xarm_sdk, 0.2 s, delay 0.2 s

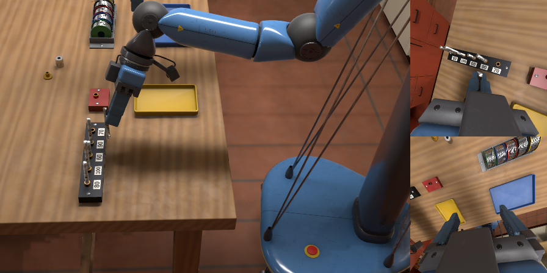R 631 4 191, 0 0 -100, 0 -100 0, 94. L 640 324 84, 30 45 -84, 24 -89 -38, 7. Camera 420 1193 925, 2 -71 -71, -99 -8 6
right.set_servo_cartesian([630.8, 4.2, 191.1, 180.0, 0.0, 0.0])
right.set_gripper_position(850)
left.set_servo_cartesian([640.1, 323.9, 84.3, -155.4, -22.2, 5.4])
left.set_gripper_position(62)

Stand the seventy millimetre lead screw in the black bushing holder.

right.set_servo_cartesian([630.5, 4.3, 191.3, 180.0, 0.0, 0.0])
left.set_servo_cartesian([675.6, 301.4, 85.2, -177.4, -27.1, 35.2])
left.set_gripper_position(3)
